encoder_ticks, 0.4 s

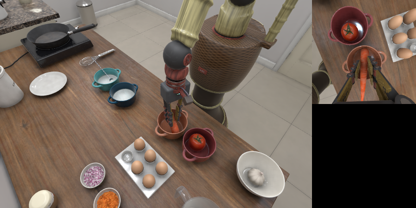R joints -11 44 -4 109 13 28 107, 616 146 81, 4 12 -99, 96 -29 1, 24. Torso joints 251. Camera 938 374 643, -44 -45 -78, -73 68 2
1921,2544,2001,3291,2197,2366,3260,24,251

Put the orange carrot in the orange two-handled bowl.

1921,2558,2008,3283,2202,2352,3254,44,251
